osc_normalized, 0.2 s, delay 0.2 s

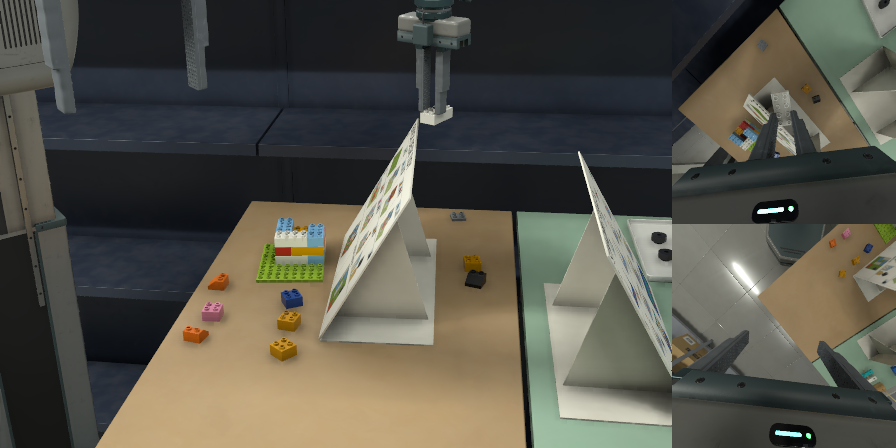R 713 -5 1376, 0 0 -100, 0 100 0, 128. L 314 724 1133, 0 1 -100, 96 28 0, 25. Base. Camera 1545 -321 1604, -76 51 -40, 56 83 -2

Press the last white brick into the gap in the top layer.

[-0.001, -0.002, 0.000, 0.000, 0.000, 0.000, -1.00, -0.139, -0.208, -0.138, 0.000, 0.008, -0.186, 1.00, 0.000, 0.000, 0.000]
